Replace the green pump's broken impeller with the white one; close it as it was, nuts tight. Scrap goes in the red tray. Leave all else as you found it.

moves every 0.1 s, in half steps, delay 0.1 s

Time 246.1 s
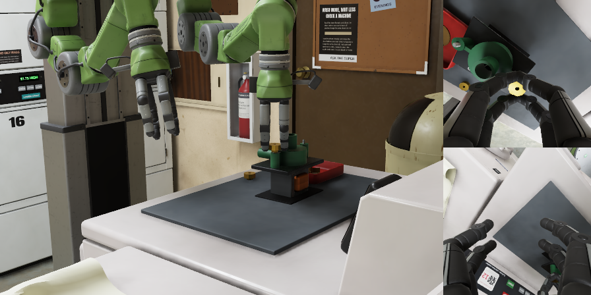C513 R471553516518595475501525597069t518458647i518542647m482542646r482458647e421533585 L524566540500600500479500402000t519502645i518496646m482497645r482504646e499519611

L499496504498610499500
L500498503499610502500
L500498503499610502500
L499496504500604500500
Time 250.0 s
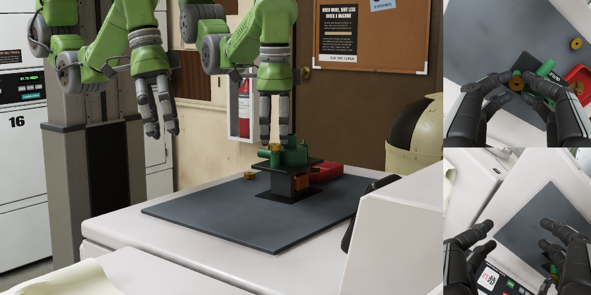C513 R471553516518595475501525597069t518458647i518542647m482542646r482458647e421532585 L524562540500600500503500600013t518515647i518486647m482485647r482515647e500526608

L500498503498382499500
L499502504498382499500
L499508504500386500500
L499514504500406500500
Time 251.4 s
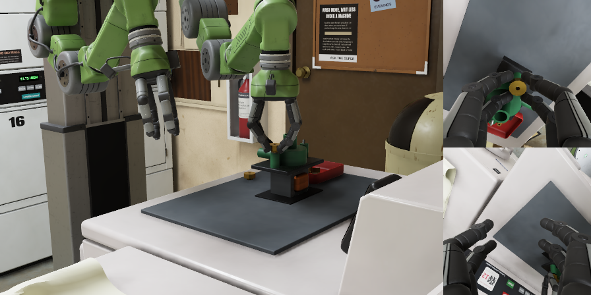C513 R471553516518595475501525597069t518458647i518542647m482542646r482458647e421532585 L524566540500600500402500522008t518512647i518488647m482487647r482513647e500529609

L498498503500508500500t500494500i500506500m500505500r500495500
L499498504500512500500t500494500i500501500m500505500r500495500
L498498506499518502500t500497498i500505497m500504498r500496498
L499498504499528502500t500492496i500512494m500511495r500489495
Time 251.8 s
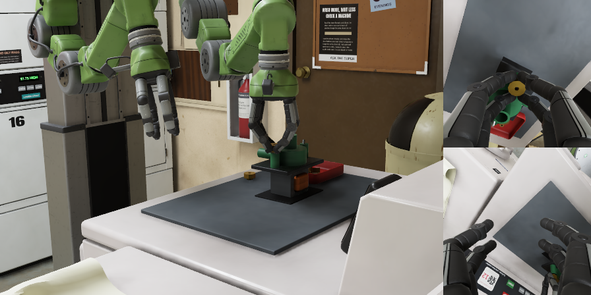C513 R471553516518595475501525597069t518458647i518542647m482542646r482458647e421532585 L524566540500600500404501528000t518507647i518491648m482492647r482508647e499529609

L501498506500546500500t500491495i500517493m500514493r500486493
L499498504500568500500
L499498504500588500500t500493497m500511495
L498496506500602500500t499493497i500514494m500512495r500488495
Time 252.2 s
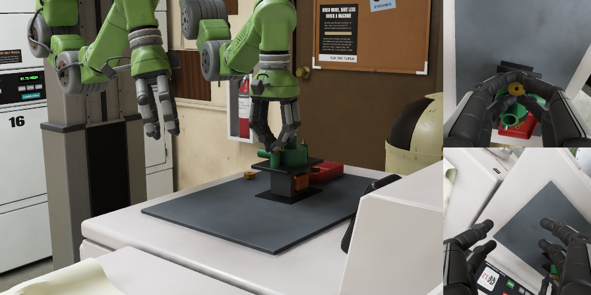C513 R471553516518595475501525597069t518458647i518542647m482542646r482458647e421532585 L524566540500600500418500557000t519502645i518496646m482497645r482503645e499529609

L499496504500608500500t499492496i500516492m500513494r500487494
L499498504500612500500t499491496m500514493r500486493
L499498504500610500500
L499498504500610500500
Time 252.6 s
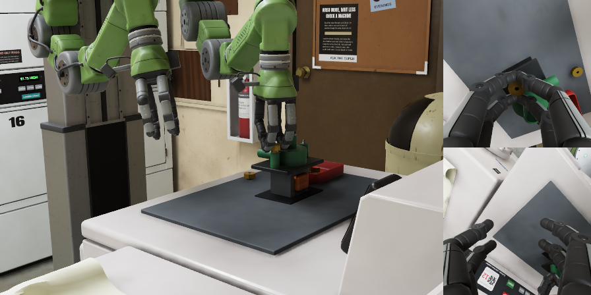C513 R471553516518595475501525597069t518458647i518542647m482542646r482458647e421532585 L524566540500600500479500598000t519502645i518495646m482497645r482503645e500528609

L499498504500610500500i500517491
L499498504500610500500i500517492r500486493
L498498506500610500500i500516492
L498498506500610500500m500513493
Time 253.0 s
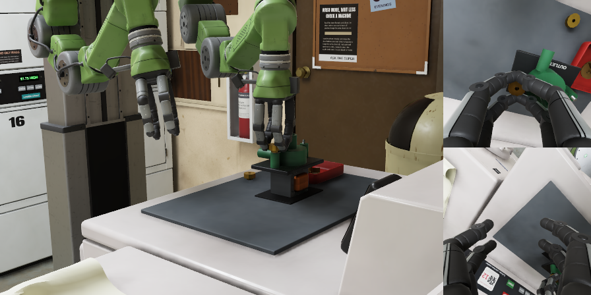C513 R471553516518595475501525597069t518458647i518542647m482542646r482458647e421532585 L524566540500600500563500578000t519502645i518495647m482497645r482504646e499527609

L498498506500610500500t499492496i500516492m500512494r500487494
L499498504500610500500t499493496
L499498504500610500500
L499498504500612500500
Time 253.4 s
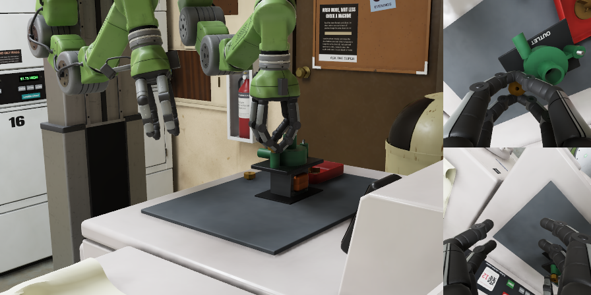C513 R471553516518595475501525597069t518458647i518542647m482542646r482458647e421532585 L524566540500600501598500520000t519502645i518495647m482497645r482504646e499526610

L499498504500610500500t499492496m500513494r500486493
L501498506500610500500i500516492
L499498504500610500500
L499498504500610500500i500515493m500512494r500486493
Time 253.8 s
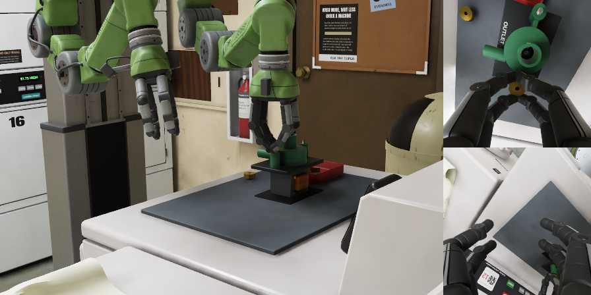C513 R471553516518595475501525597069t518458647i518542647m482542646r482458647e421532585 L524566540500600501583500444000t519502645i518496647m482497646r482504646e499524610

L501498506499610502500t499493496i500514493m500511494r500487493
L499498504499610502500
L499498504498610499500r500486493
L499498504498610499500t499491496i500517491m500513493r500484492
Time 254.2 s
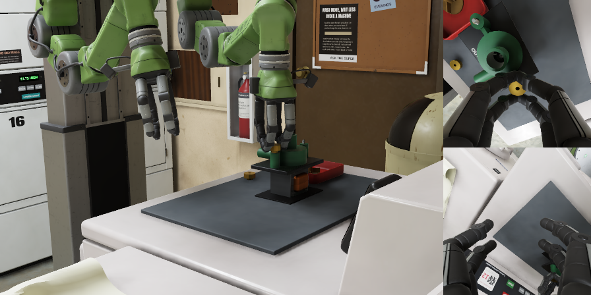C513 R471553516518595475501525597069t518458647i518542647m482542646r482458647e421532585 L524566540500600501519501402000t519502645i518496647m482498645r482505646e499521611

L499498504500610500500m500514493
L499498504500610500500
L499498504500610500500t499492496i500515492m500511494r500486493
L499498504500610500500t499493497i500513493m500510495r500487494
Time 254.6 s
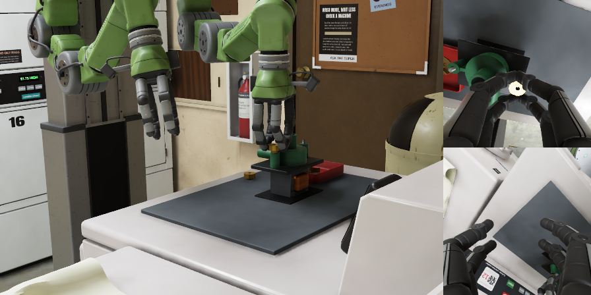C513 R471553516518595475501525597069t518458647i518542647m482542646r482458647e421532585 L524566540501600500443500417000t519502646i518496647m482498645r482505646e498518612

L499498504500610500500
L499498504499604502500e502492501
L499498504499566502500t499494497i500512494m500509496r500488494
L499498504500526500500t499495497i500512495m500508496r500489495
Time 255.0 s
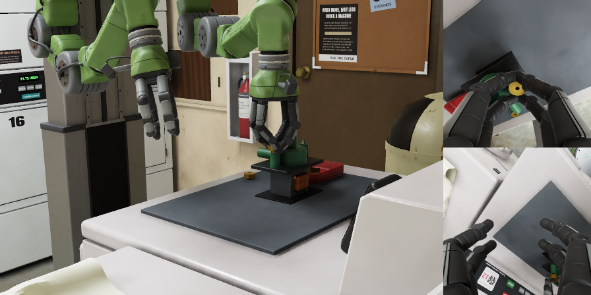C513 R471553516518595475501525597069t518458647i518542647m482542646r482458647e421532585 L524566540500600500402500481000t519501646i518496646m482498645r482505646e498516612

hold
Li500512494m500509495
Lt499494497i500513493r500488494
L499496504t499499498i500508495m500504497r500493496
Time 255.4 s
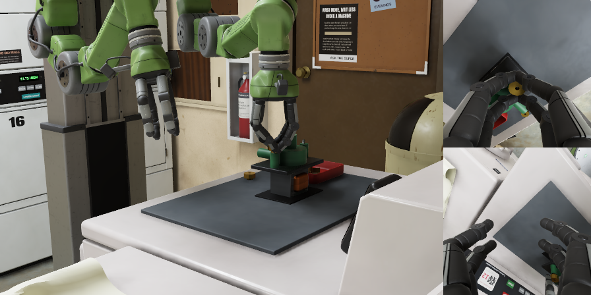C513 R471553516518595475501525597069t518458647i518542647m482542646r482458647e421532585 L524566540500600500400500492000t519502645i518496647m482498645r482505646e498516612

L499492504t499507501i500498499m500495500r500503499
L499484504t499512501i500490500m500489501r500509500
L499476504498496499500t499512502i500489501m500488502r500511501
L499478504498472499500t500510501i500489501m500489502r500510501
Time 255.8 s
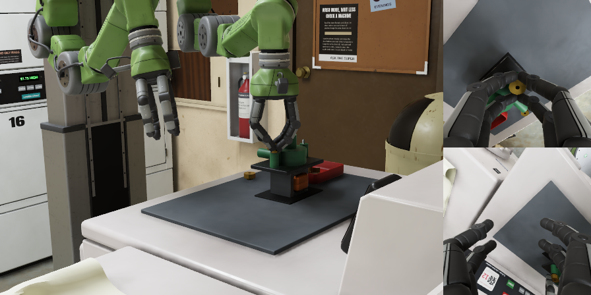C513 R471553516518595475501525597069t518458647i518542647m482542646r482458647e421532585 L524565540500600500400500492003t518510646i518491646m482491646r482509646e498515612

L499490504500444500500t500504501i500495501m500495501r500505501
L500496503500414500500t501500500i500499500m500499500r500501500
L502498501500394500500t500498500r500499500
L499500502500384500500
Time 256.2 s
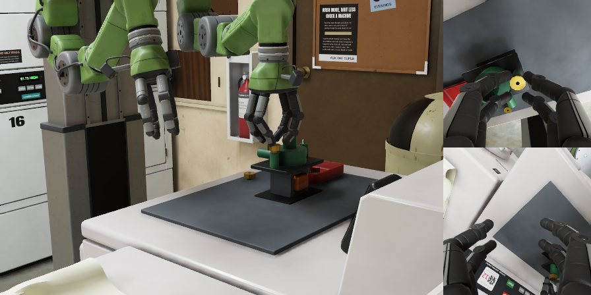C513 R471553516518595475501525597069t518458647i518542647m482542646r482458647e421532585 L524563540501600500415501448015t519516647i518484647m482485647r482516647e498515612

L500498503500382500500i500501500
L499498504500382500500
L499498504500382500500
L499498504500382500500
